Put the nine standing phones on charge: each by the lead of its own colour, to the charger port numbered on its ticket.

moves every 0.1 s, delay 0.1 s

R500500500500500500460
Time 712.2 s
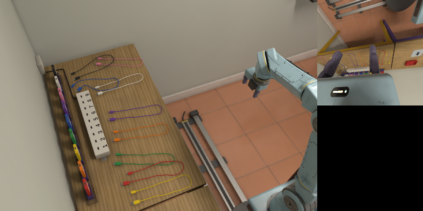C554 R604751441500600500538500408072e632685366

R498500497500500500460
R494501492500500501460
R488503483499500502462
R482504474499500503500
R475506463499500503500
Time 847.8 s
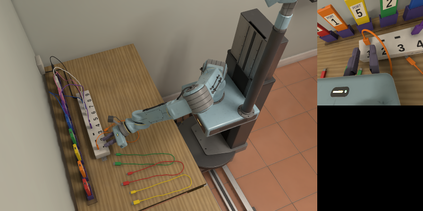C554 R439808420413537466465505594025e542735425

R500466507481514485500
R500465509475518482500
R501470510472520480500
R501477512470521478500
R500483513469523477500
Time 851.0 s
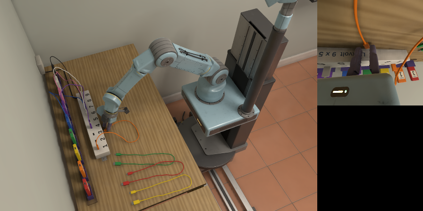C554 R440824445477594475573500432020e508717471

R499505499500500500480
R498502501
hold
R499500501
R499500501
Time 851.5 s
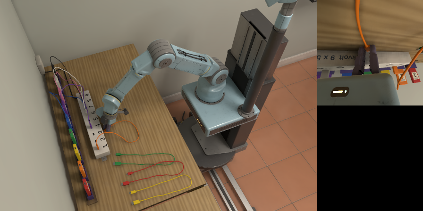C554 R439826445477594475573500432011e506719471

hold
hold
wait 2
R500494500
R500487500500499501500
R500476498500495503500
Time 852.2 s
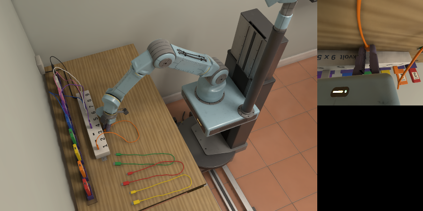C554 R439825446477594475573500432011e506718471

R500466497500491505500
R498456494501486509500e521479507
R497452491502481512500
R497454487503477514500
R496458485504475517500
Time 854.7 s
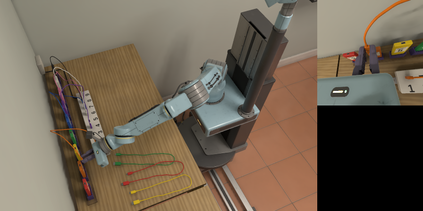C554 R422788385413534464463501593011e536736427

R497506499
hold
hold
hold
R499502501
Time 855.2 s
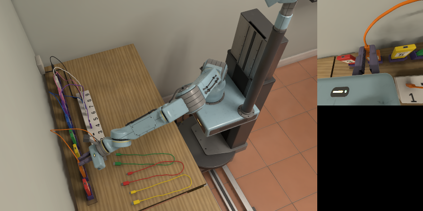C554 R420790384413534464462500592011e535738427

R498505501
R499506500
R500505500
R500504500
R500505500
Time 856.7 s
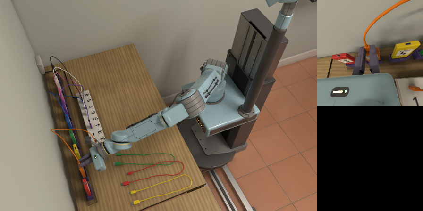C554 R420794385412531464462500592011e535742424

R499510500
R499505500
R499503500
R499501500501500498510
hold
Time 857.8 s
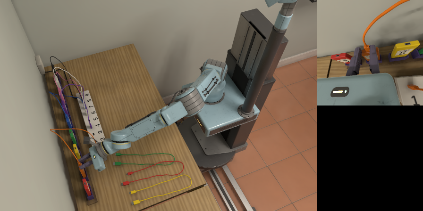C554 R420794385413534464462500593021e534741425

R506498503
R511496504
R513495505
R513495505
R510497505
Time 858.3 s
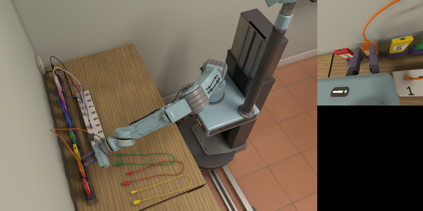C554 R425792388413534464462500592021e538737426

R506498503
R502499501
hold
hold
R504499501498499499500e497490508
R509497503496496497500e494479516
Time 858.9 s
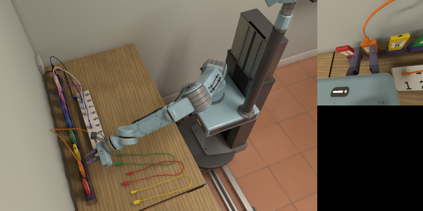C554 R427791389413534464462500593021e541735426

R517493507492494493500e491466529
R524492508488492488500e487457541
R528491510485493482500e486456548
R529492510483495477500e485461550
R527494509482499475500
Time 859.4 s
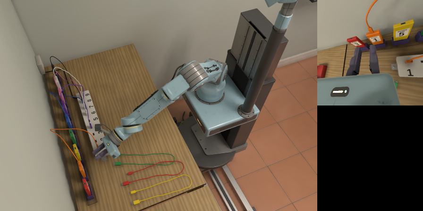C554 R437788392425541449455524586021e535717443

R522495509483504474500
R519497508485507472500
R516499507486510471500
R513499507487514470500
R511501507487518467500
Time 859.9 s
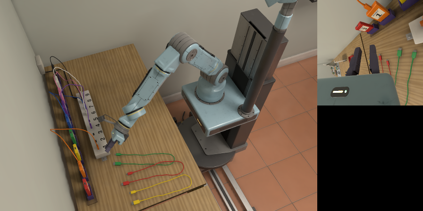C554 R450786397444556439485565574021e526704467

R509502508488523466500
R508504507489527466500
R508505505490530467500e493502508
R506508505491533470500e500502497
R504510505492535473500e507501486
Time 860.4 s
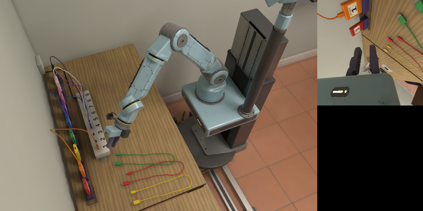C554 R455788400459574447559566547021e518704480

R505512505493537476500e513500478
R504514505494540478500e516500472
R504515505495540482500
R504517505495541484500
R503519505495541486500
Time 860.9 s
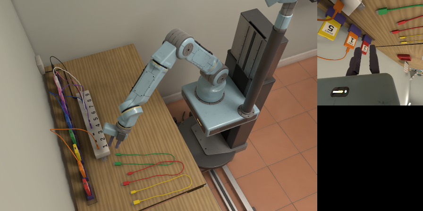C554 R457795404462586465592532480021e525705468

R502520504495541488500
R503521504495542490500
R504523504495543491500
R503524503495541493500
R502524503496540495500
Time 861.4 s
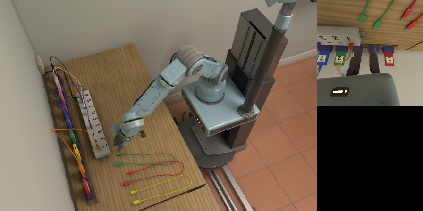C554 R459806406462592486553509416021e533711450

R503521503496536496500
R503519503497530497500
R501514502498522498500
R501509501499513499500
R501505501499506499500
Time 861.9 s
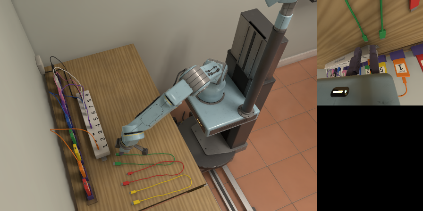C554 R460816408465594502495500400021e538722436

hold
R499500500500500500500
hold
hold
R500502500
R498504501500498500500
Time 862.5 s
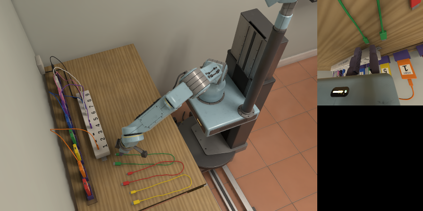C554 R460818408466594504489500401021e538723435

R496509502500496500500
R493514503500495500500
R493516503500496500500
R494514502500497500500
R496510501
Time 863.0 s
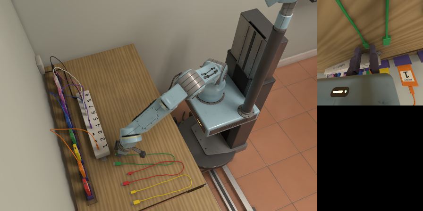C554 R457824409466594501496500400021e534725435

R498506500500499500479
R499503501
R499501503
hold
hold
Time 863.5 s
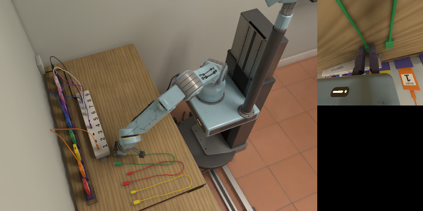C554 R456826410466594501497500400011e532727435

R500500501
R500495501
R500488501500501501500
R499476500498502503500
R497465500496503506500
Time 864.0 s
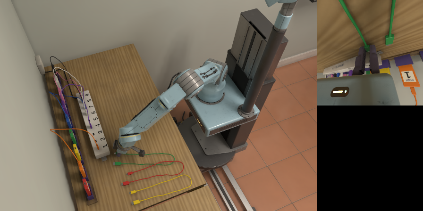C554 R456821410464593500496499400011e534724437

R494456501492505511500
R491452501487508515500
R488453501482510515500
R486457502477512514500
R483465505473516511500
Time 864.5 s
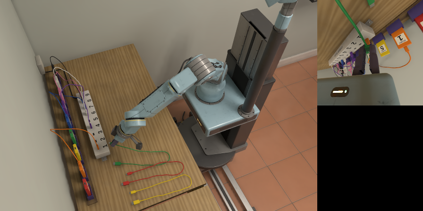C554 R450796411441579484483468407011e543710445

R481471508469519507500
R480479509467521503500
R480484511466521500500
R481489511467520498500e471492538
R481491512467519496500e473497534
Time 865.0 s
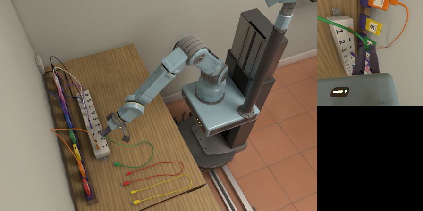C554 R441786415428561468459425448011e535703460

R483495510468518495500e472500533
R481497512468518494500e471503533
R481498512467517493500e471506533
R480498512465517492500e470509533
R479498513464517491500e470511533
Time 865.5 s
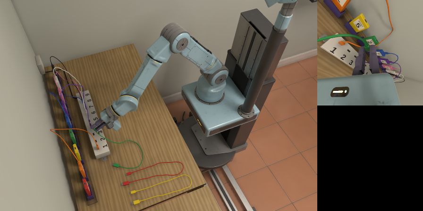C554 R429783422420545460443422526011e516705482

R479499512464515491500e471514532
R477500511463515490500
R476501510464514490500
R473502507465515490500
R470504503469515489500e472527518
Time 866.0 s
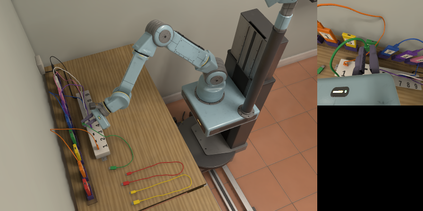C554 R418783428416533457447465577011e504712495

R471508497477513490500e476526505
R472512494485511492500e482524493
R481513492492506496500e488518489
R490512495497503498500e492513492
R496508499e495507496
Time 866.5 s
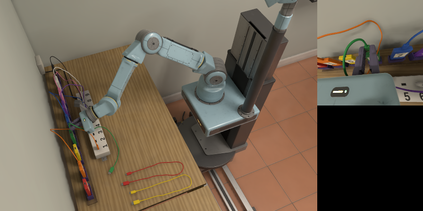C554 R404789426413532464462500592011e492725497

R499503499500500500500e498503498
R500501499
hold
R500500500
hold
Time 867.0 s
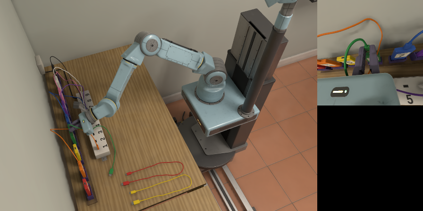C554 R404790425413533464462500593011e491727496

hold
R500503500
R501505500
R500506500
R500505500
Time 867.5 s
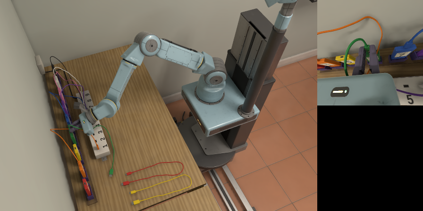C554 R404791425413533464462500592011e491728496

R500505500
R500504500
R500505500
R500507501
R500510501
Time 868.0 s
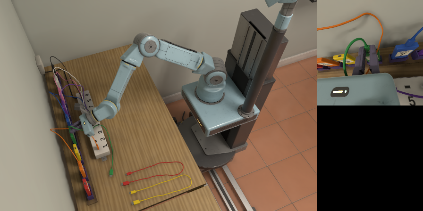C554 R404794425412532464462500592011e490729496

R500512500
R500514500
R500515500
hold
hold
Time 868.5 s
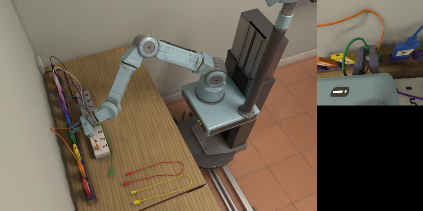C554 R404795425412530464462500592011e488732497

R500508500
R500504500
R500502500
R500501500500500499510
R500500500
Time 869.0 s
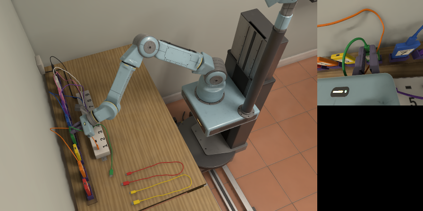C554 R404795425412532464462500593011e489731497

hold
hold
hold
R499500501
R500500503
R503499504
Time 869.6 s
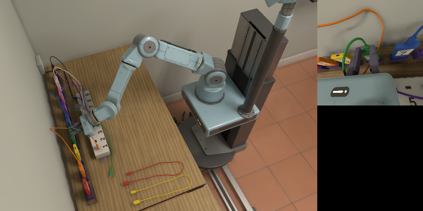C554 R404795426412532464462500592021e489731497

R507497504
R511496504
R513496505
R513496505
R510496504
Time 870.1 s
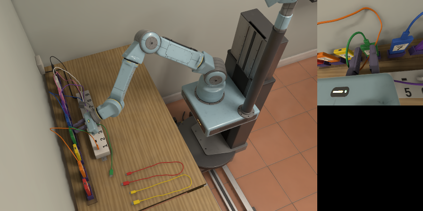C554 R409793428412532464462500592021e491727499

R506498503
hold
hold
hold
hold
R504498501502502501503
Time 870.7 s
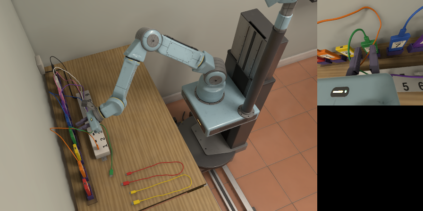C554 R411792429412532464462500592021e492725501

R509496502505503503500
R517492504510505506500
R524489505516506509500
R530487501525505510500
R532488497533502510500
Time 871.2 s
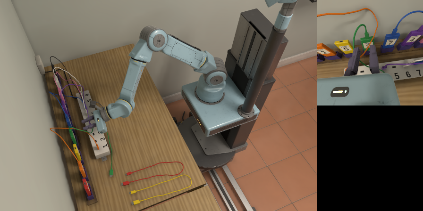C554 R421788431406528479471472591024e501716491

R529491492538498508500
R526494487541494505500
R521496483541491502500
R517498481540488501500
R514500479539485501500
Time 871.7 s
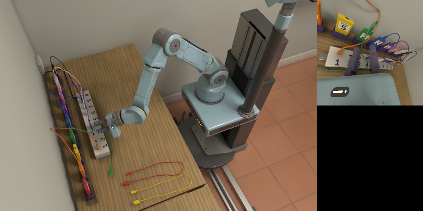C554 R434784425405530487468419550024e512709479

R512502477539483500500
R510503477537481500500
R508503476536479500500e514497483
R508505477536477500500e515497483
R509507476535474500500e512499487
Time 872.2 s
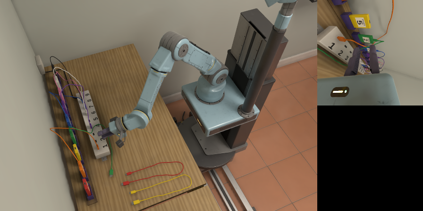C554 R440786411412542478466413465024e521707469

R508510479533471500500e507500491
R508511479531468500500
R509514481530466501500
R508516483527464501500
R509517484525463500500
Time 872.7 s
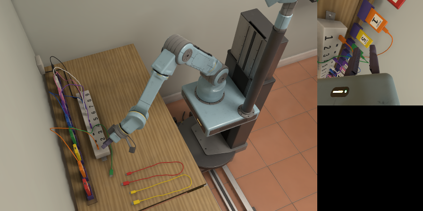C554 R444792401429558461502446416024e523708465

R508517486523463500500
R509520487522461501500
R508522490521460501500
R508521493519460500500
R508522494518460500500
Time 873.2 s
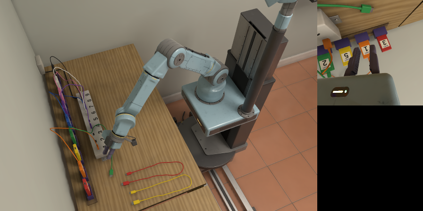C554 R449803394463578449564482426024e516713465

R507523496517461501500
R507523496516461501500e482525492
R505520498514467501500e486523490
R504517499511472501500e489520491
R503511500508481501500e493514493
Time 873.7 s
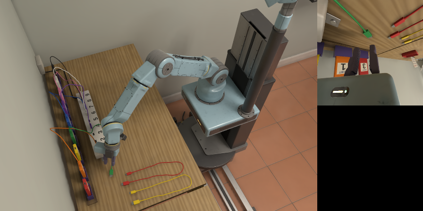C554 R452815392494592461598498482024e505725463

R502507500505488501500e496509495
R501504500502494500500
R500501500
hold
hold
R500503499500500500500
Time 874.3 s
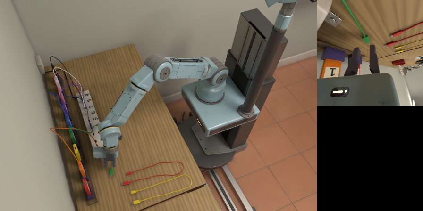C554 R453817392500594466600499498024e502730461

R500507498500499501500
R500512496500497501500
R500516495500497500500
R499516494500498500500
R500512495
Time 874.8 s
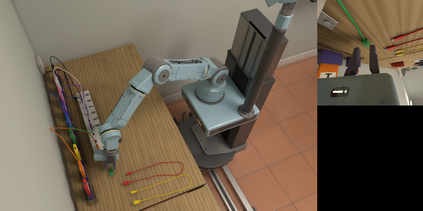C554 R453822390500594466600500501024e501733460

R501508497500499500500
R500505498500499500476
R498502499
R497501500
hold
